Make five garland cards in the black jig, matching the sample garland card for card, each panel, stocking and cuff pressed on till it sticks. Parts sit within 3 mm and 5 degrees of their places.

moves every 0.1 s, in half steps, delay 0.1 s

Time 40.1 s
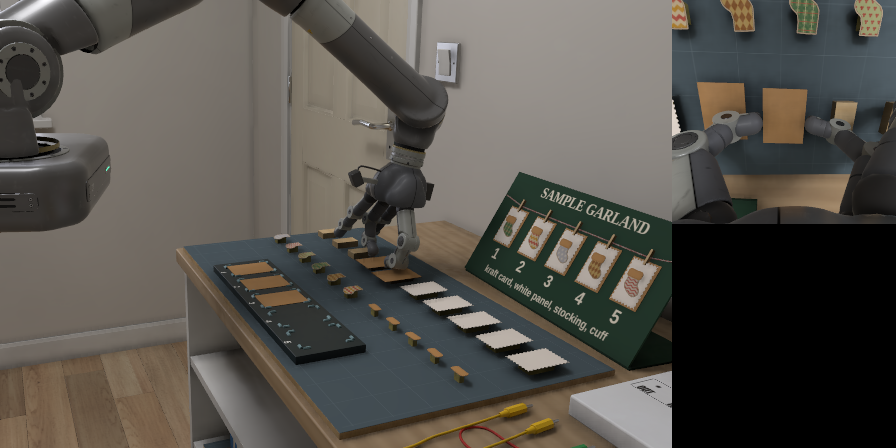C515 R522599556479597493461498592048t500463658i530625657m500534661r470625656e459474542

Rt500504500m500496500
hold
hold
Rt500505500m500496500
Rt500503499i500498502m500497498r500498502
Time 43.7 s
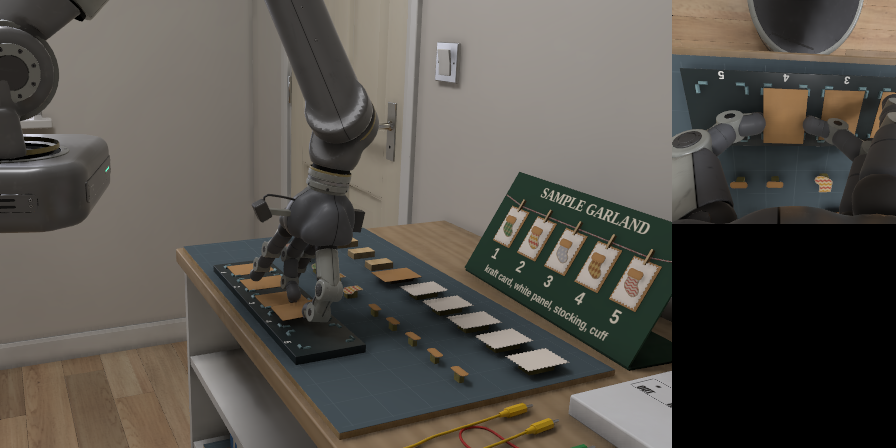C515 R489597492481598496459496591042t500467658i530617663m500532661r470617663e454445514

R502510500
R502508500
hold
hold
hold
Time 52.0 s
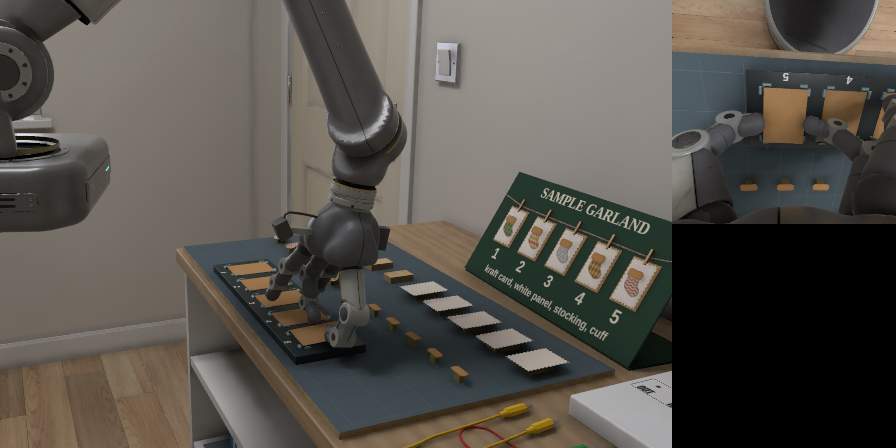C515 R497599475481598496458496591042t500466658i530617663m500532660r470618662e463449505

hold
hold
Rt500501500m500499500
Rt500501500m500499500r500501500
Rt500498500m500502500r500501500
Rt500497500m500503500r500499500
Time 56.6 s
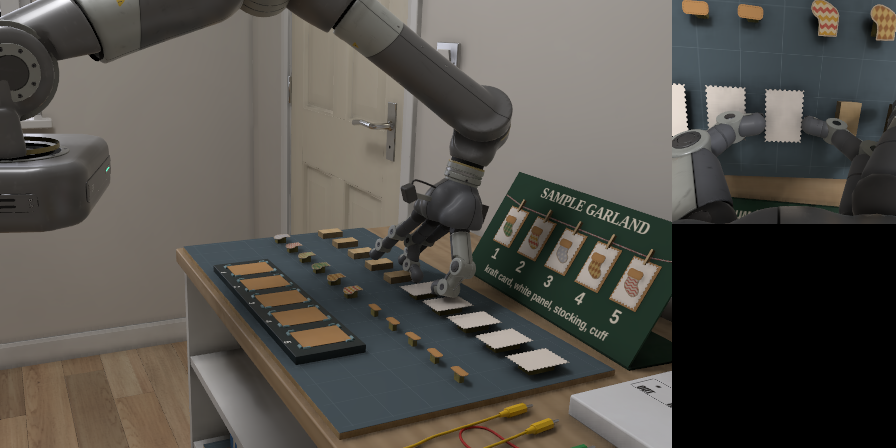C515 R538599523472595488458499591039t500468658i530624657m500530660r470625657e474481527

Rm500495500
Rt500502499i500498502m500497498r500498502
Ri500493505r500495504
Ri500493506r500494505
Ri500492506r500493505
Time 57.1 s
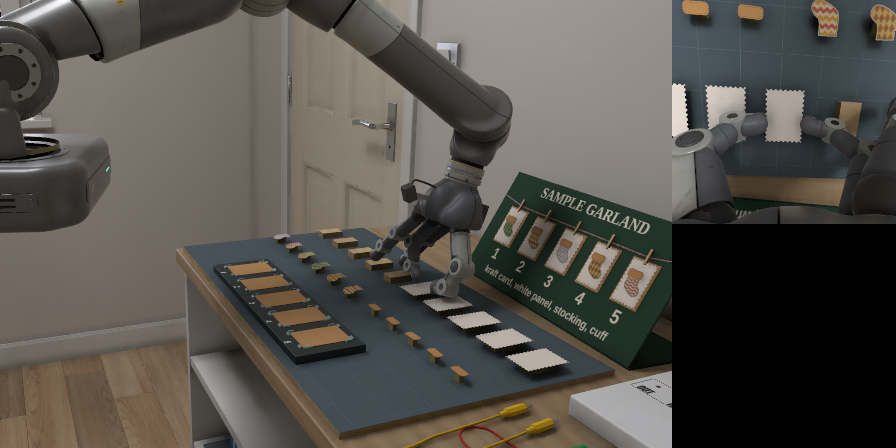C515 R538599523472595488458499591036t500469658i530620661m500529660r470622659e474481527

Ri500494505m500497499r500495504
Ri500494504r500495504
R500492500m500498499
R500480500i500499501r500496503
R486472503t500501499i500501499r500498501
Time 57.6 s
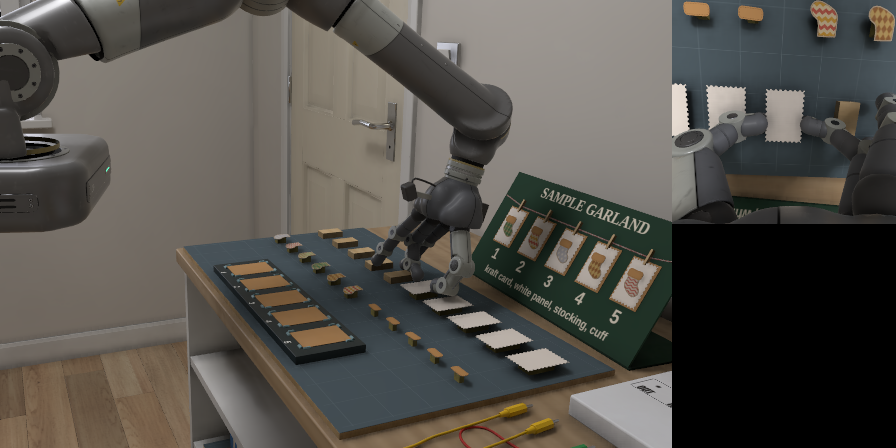C515 R538598523472595488458499591036t500469658i530612667m500529660r470614665e473481527

R461470510502500500500i500502499r500500501
R435476518i500502498r500502499
R416488522502502500500i500503498m500499500r500502499e448442525
R406498525502502500500r500504497e444446525
R404500527502500500500i500502498e444448520
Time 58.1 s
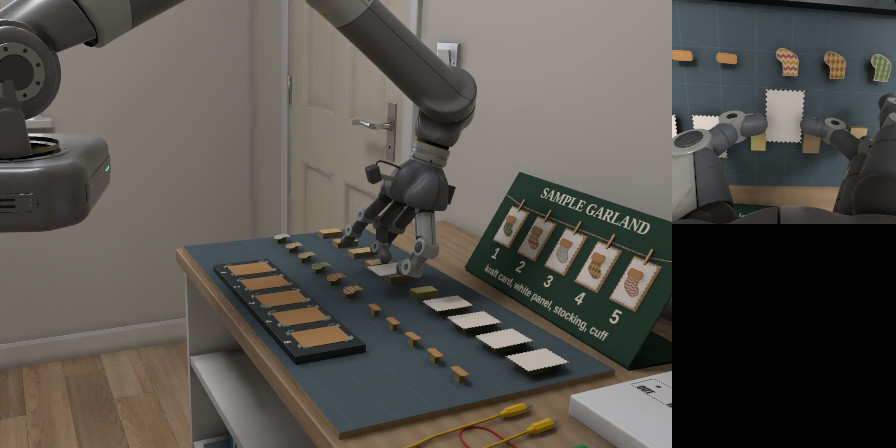C515 R519593528473596490459498591037t500469658i530615664m500529660r470613667e461465532

R404498527504500500500r500507494e445450515
R404498527i500502499
R404498527502500500500r500503497
R404498527502500500500
R404498527504500500500e446462505
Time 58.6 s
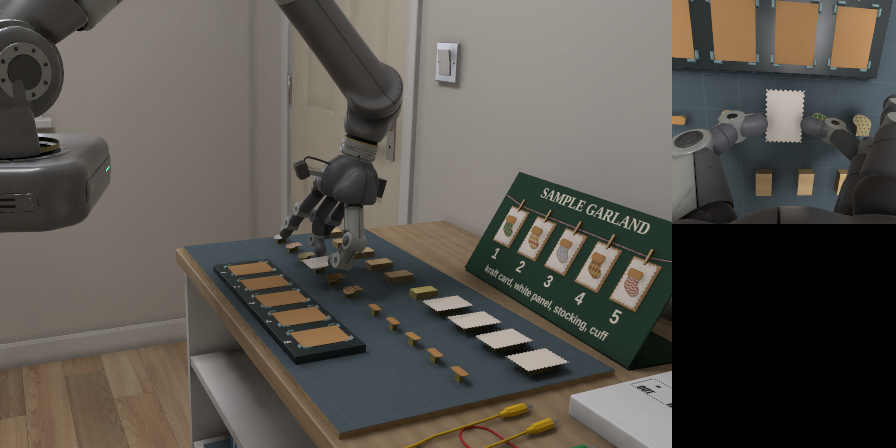C515 R492592536474596493459496591037t500469658i530618663m500529660r470615665e445451534

R406498527i500502498e446466505
R408500527502500500500e450470503
R410504527504502500500e454472500
R429510519i500499501
R463520510
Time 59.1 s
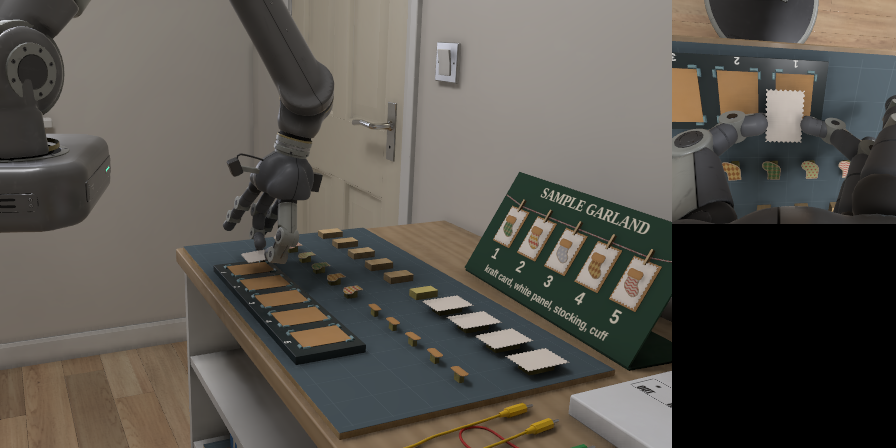C515 R468594543476597496459494591037t500469658i530620661m500529660r470615665e432444535

R488520505
R498512500i500499500
Ri500501499m500498499
Ri500500499
R500498500
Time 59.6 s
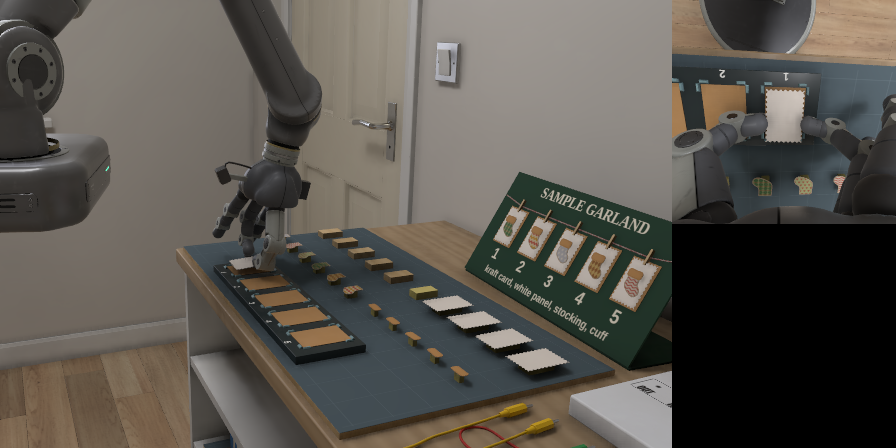C515 R466596543475597496459493591037t500469658i530618662m500529660r470615665e433445536

R500502500
R498508498
R500510498
R500508498
R500506500
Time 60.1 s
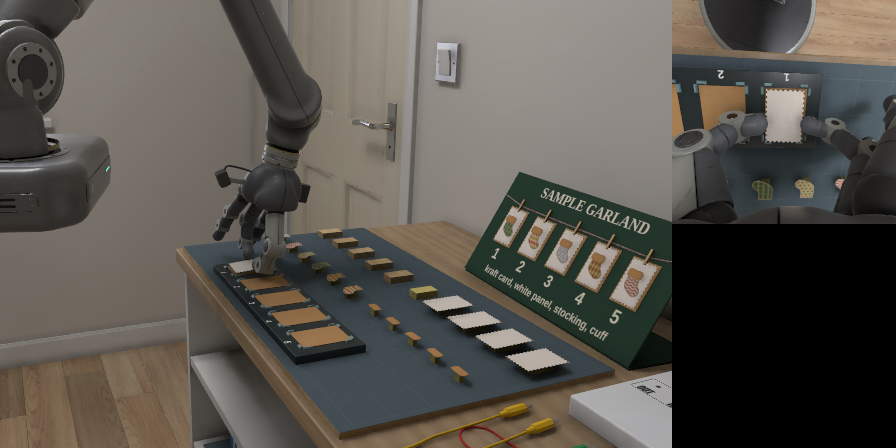C515 R466598543475597496459493591037t500469658i530618662m500529660r470615665e434446537

hold
R500500500
hold
hold
Rm500499500r500503498
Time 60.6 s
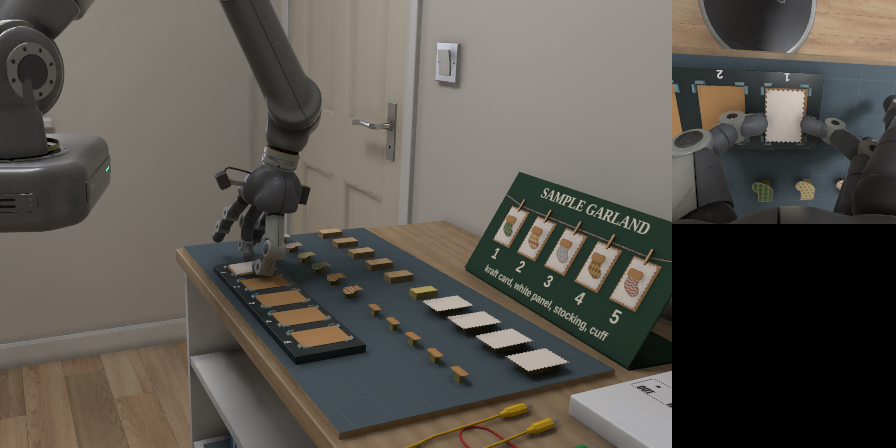C515 R466598543475597496459493591037t500469658i530618662m500529660r470615665e435446537

Rt500501500m500499500r500501500
Rt500498500m500502500
hold
hold
Ri500504498r500505496
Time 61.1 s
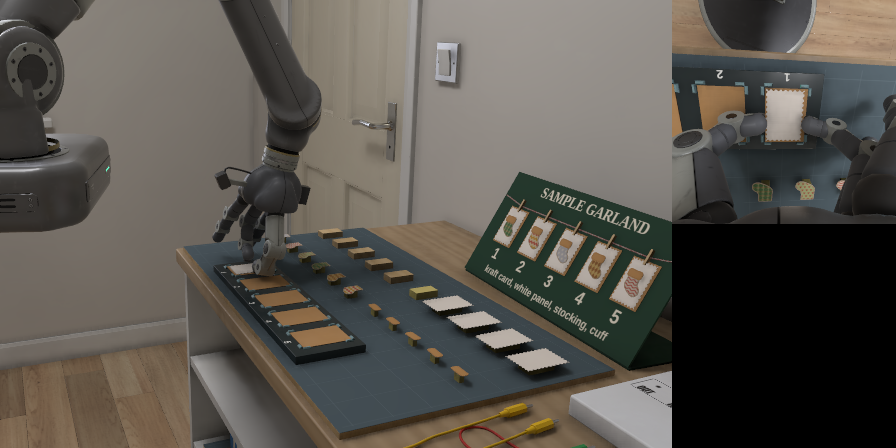C515 R466598543475597496459493591039t500468658i530618662m500531660r470615665e435446537

Rt500499500i500505496r500507494
Ri500505496r500506495
Rr500505495
Ri500505496r500505496
Rr500505496
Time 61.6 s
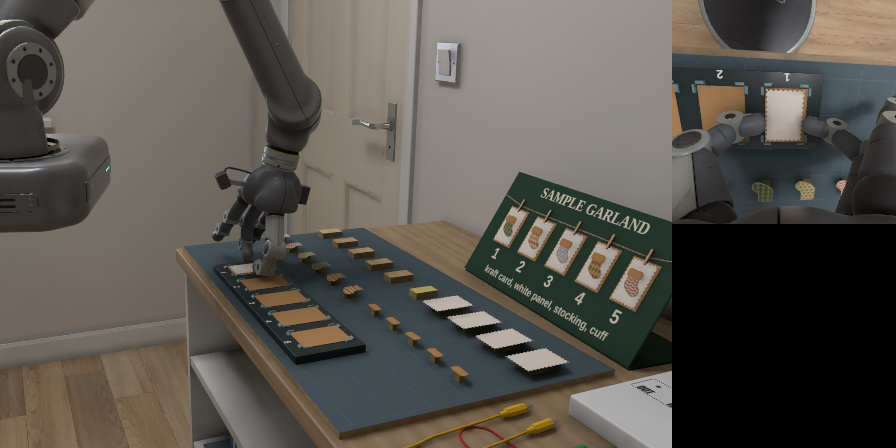C515 R466598543475597496459493591040t500467658i530620661m500531660r470619662e435446537

hold
Ri500501499r500504496
R500496500r500502498
R500490500
R495488507502502496500
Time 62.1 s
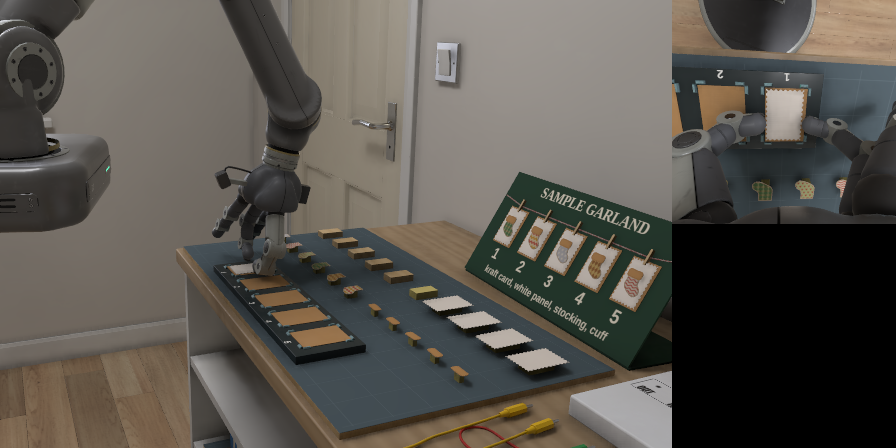C515 R466598543475597496459493591041t500467658i530625657m500531660r470624657e434446537

R488490517507502487500
R483496528510500483500
R481502534510500483500
R484506526509500487500
R493508513
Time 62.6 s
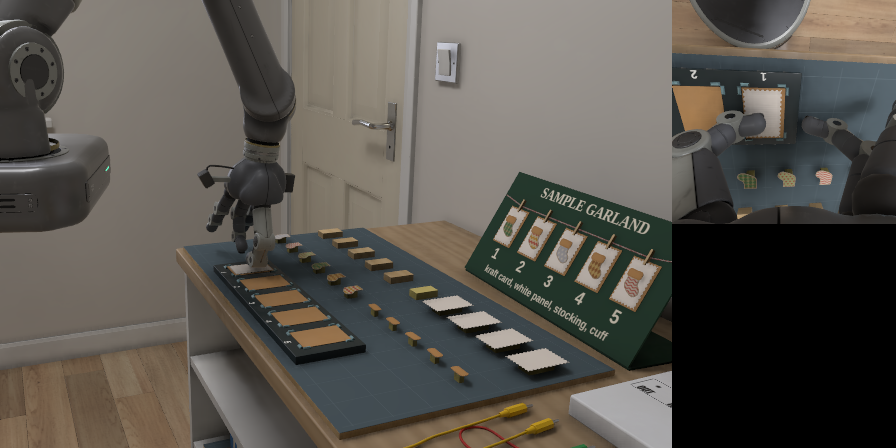C515 R463597550487599503459492591041t500467658i530624657m500531660r470625657e429441534

R498512502
R500514500
R500510500
hold
Rt500498502
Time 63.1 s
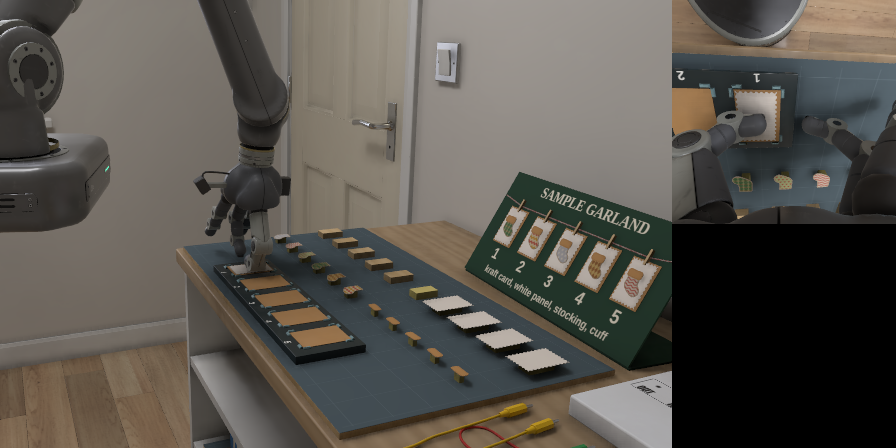C515 R462599550489599504459492591040t500468656i530624657m500531660r470625657e429441534

Rt500498503
hold
hold
R498490500t500497503e490494499
R504476498t500497504e483486492
R531470485498500502500t500499501e500488484
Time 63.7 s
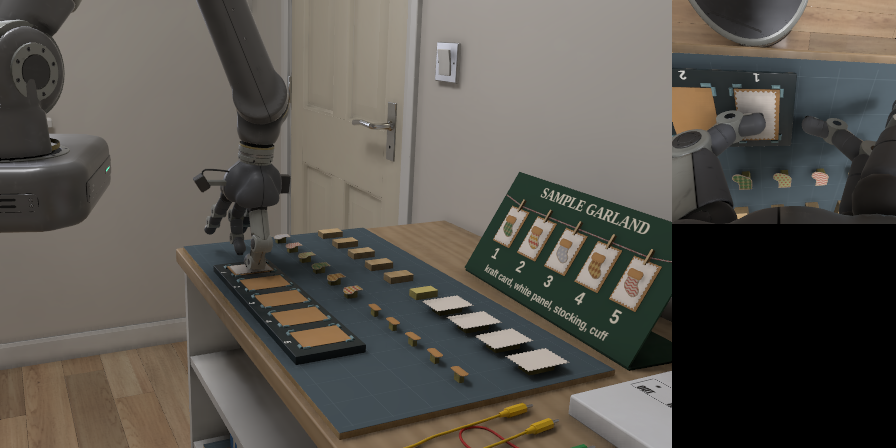C515 R462597551489599504459492591041t500466659i530624657m500531660r470625657e428441535

R561472468496500504500t500501499e521498486
R582484458497500506500e540512494
R592496453495500507500
R596500451495500507500
R596500451494500505500
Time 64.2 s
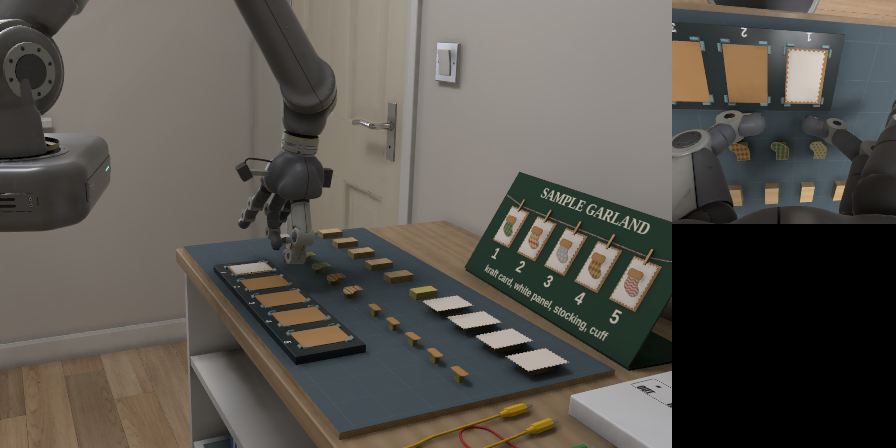C515 R484593539483599500459493591041t500467658i530624657m500531660r470625657e439444532

R594500449494500505500e556538499
R594500451494500505500e558544498
R596502453494500505500e560546492
R596500451494500505500e561548488
R594500451494500505500e561550484
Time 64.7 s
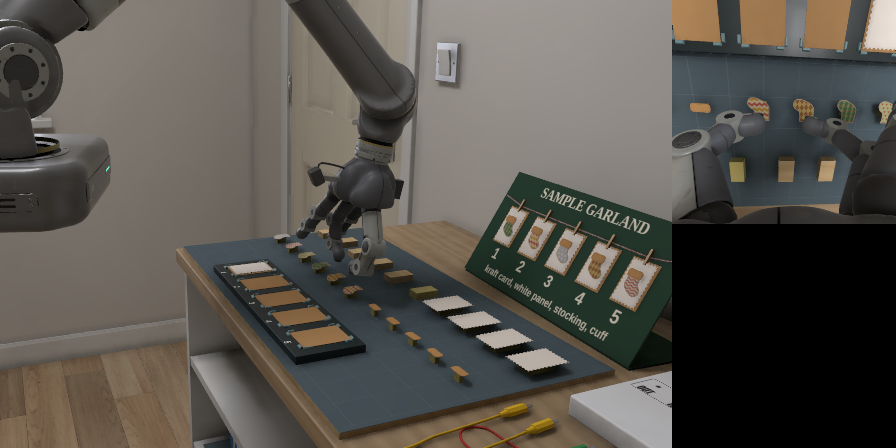C515 R508593527479598495459495591041t500467658i530624657m500531660r470625657e452454530

R594500451494500505500e562556480
R594502451494500505500e562560478
R596502451494500505500e562564472
R592504453496500504500e561570468
R584508456496500504500
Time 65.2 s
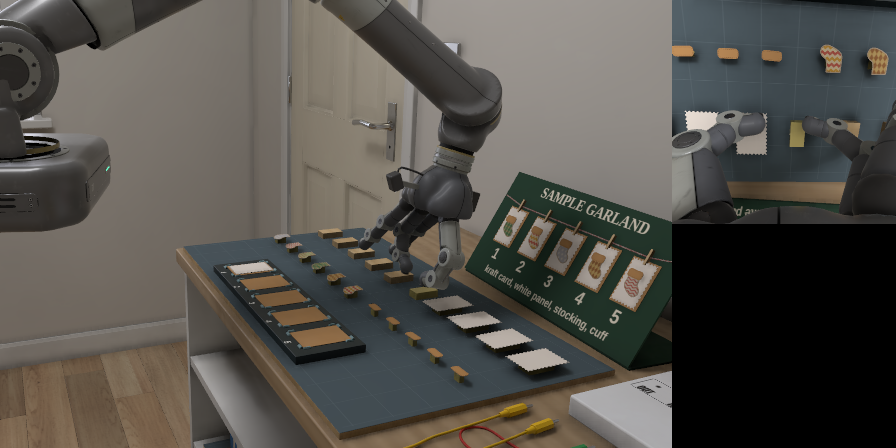C515 R537593512472596490459498591041t500467658i530624657m500531660r470625657e473474522

R553518471
R523528488
R506518497500500498500
R500506500
hold
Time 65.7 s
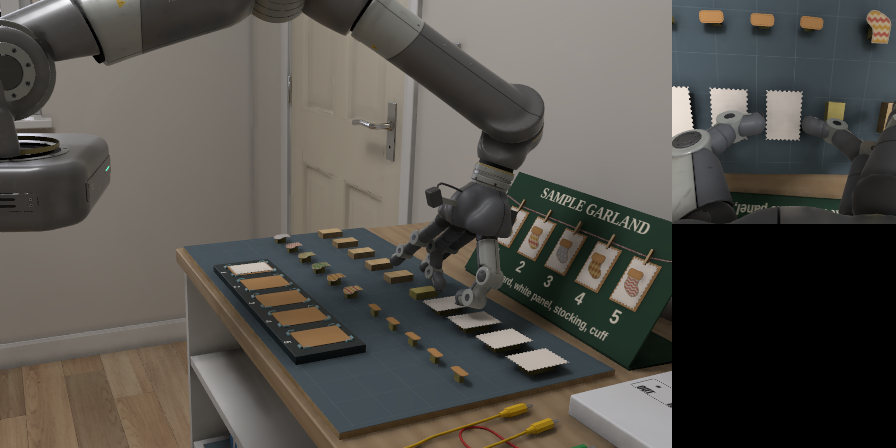C515 R545597507471595489459498591041t500467658i530624657m500531660r470625657e479483519

hold
R500506500
R500512500
R500510500
R500506500
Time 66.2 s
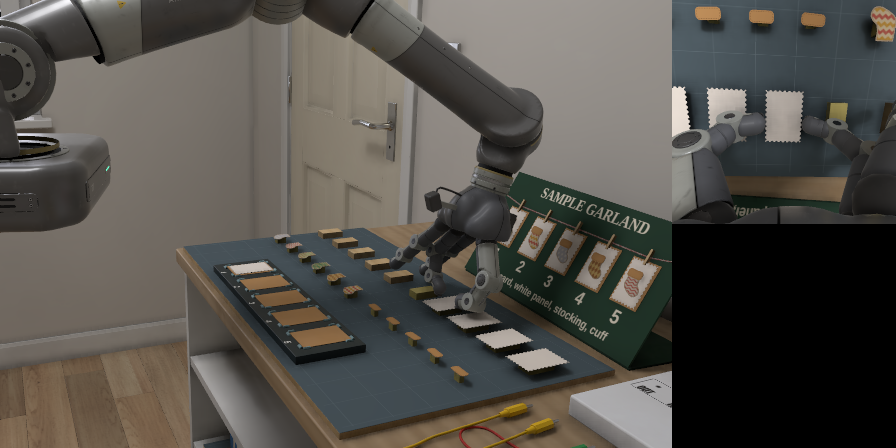C515 R545599507471595489459498591041t500467658i530624657m500531660r470625657e479484519

hold
hold
hold
Rt500506500m500495500
hold
Rm500495500
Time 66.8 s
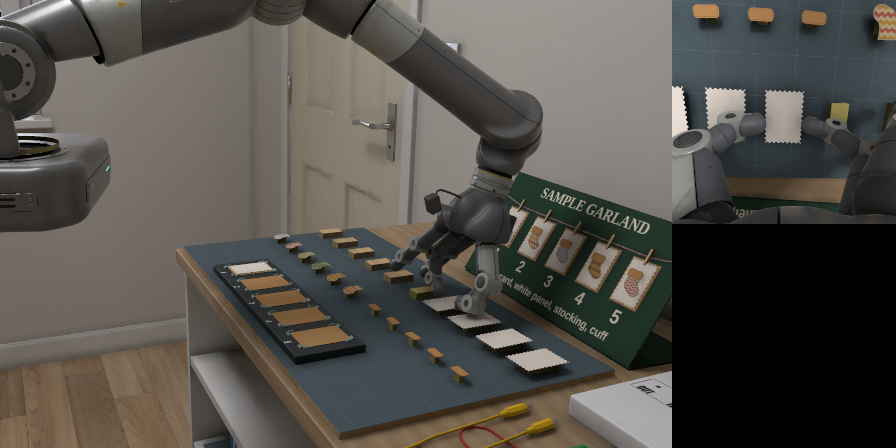C515 R545599507471595489459498591037t500469658i530624657m500529660r470625657e479484519

Rt500501499i500499501m500498499r500499501
Ri500496504m500497498r500494505
Ri500494505r500493506
Rr500492506
Ri500497503r500493505
Rr500494504
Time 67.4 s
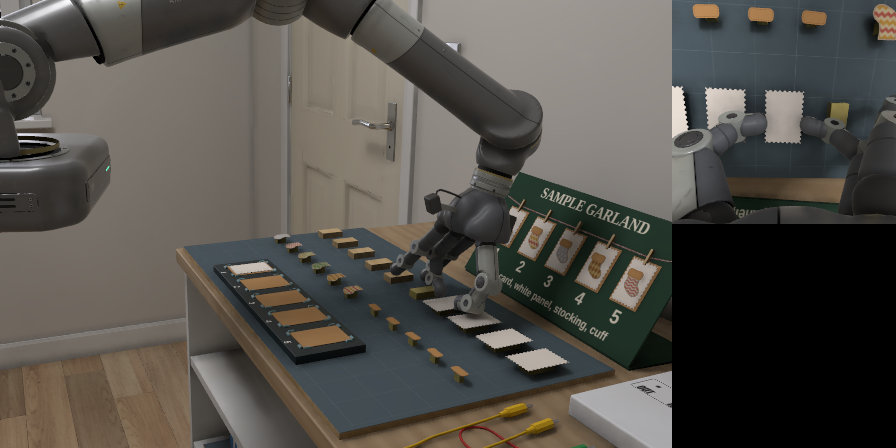C515 R545599507471595489459498591037t500469658i530616665m500528660r470617663e479484519

Ri500501499r500495503
hold
R500492500m500498499
R500480500t500501499i500499501m500499499r500501500
R486472503r500502499
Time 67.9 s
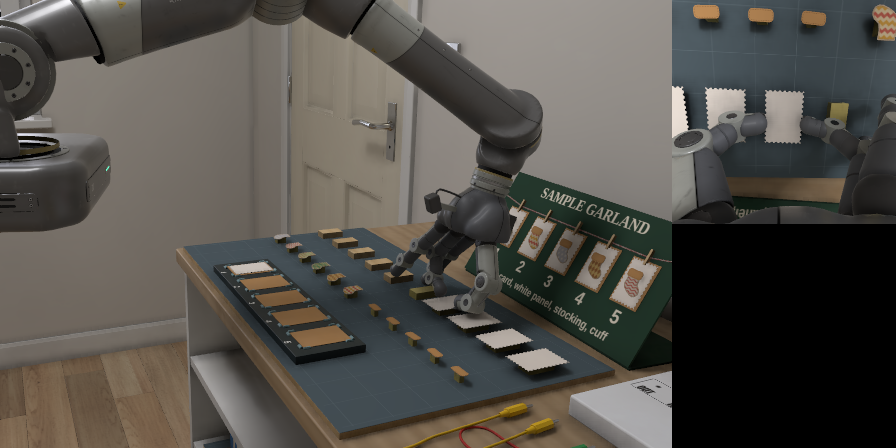C515 R545598507471595489459498591037t500469658i530616664m500528660r470611667e479483518

R461470510i500500499r500503499
R435478518i500503498m500498500r500502498
R416488524502500498500r500502498e449436531
R408496525504500498500i500505495r500502498e445438531
R404498525
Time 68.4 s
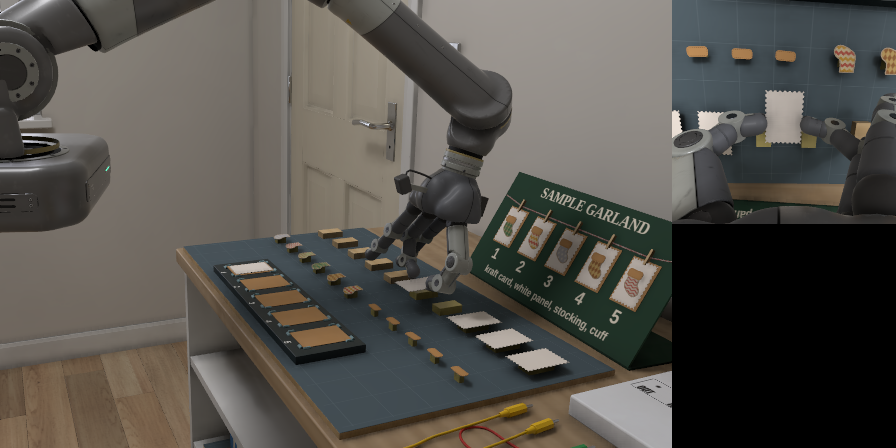C515 R532593511473596490459498591037t500469658i530615665m500529660r470614665e470470523

R404498525502500500500r500502499
R404500525502500500500i500505496
R404498525502500500500e449454513
R404498527504500500500e449458513
R404498527e448460507
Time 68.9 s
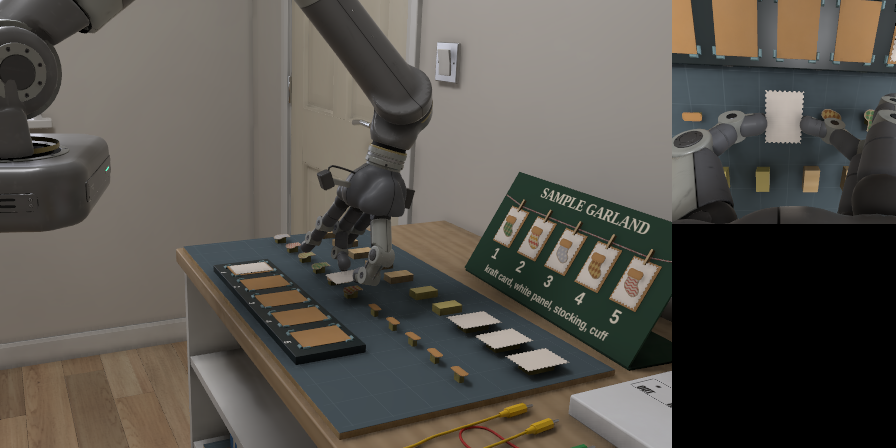C515 R502593519475596493459496591037t500469658i530617664m500529660r470617663e452452529

R406500525502500500500e450464503
R408500523504500500500e452466503
R410502525
R429510519
R463522510
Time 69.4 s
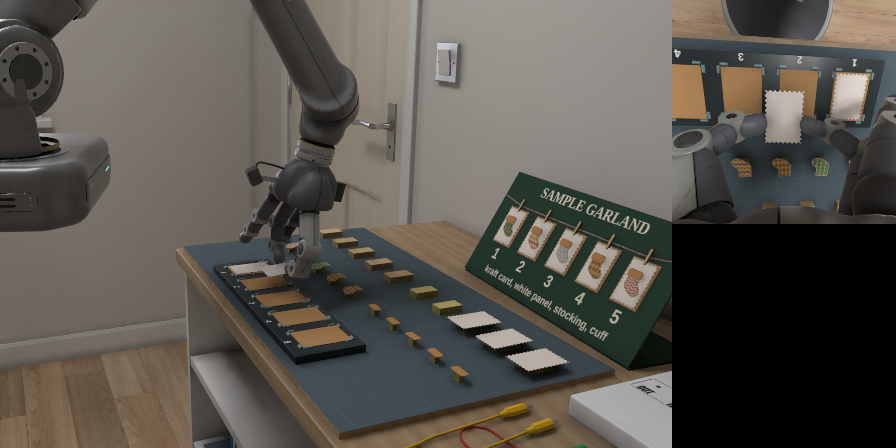C515 R476593526476597495459494591037t500469658i530618663m500529660r470617663e439443530

R488520503502500502500
R498510500
hold
hold
R502504498
